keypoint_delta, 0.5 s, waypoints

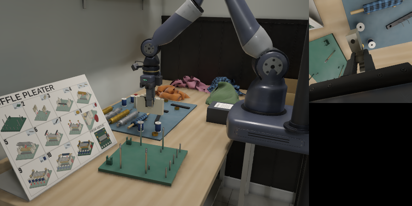R -9 360 1125, 0 100 0, 37 0 93, 18. Base. Camera 510, 1 31 95, 100 -2 0

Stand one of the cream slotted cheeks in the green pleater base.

R468480320503500505496500491 B500500500
